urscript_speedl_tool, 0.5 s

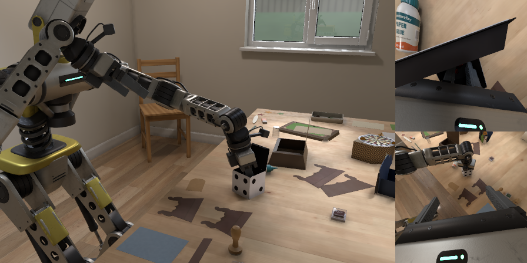R -161 181 842, 68 66 33, 55 -14 -83, 110. L 159 485 947, 29 96 4, 15 0 -99, 22. Camera 516, 0 32 95, 100 0 0

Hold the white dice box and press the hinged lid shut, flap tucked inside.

speedl(in_tool([-0.003, 0.002, 0.019, 0.00, 0.02, 0.01]), a=5) # right
rq_move(0) # right
speedl(in_tool([0.002, 0.000, -0.089, 0.00, 0.00, 0.00]), a=5) # left
rq_move(203) # left
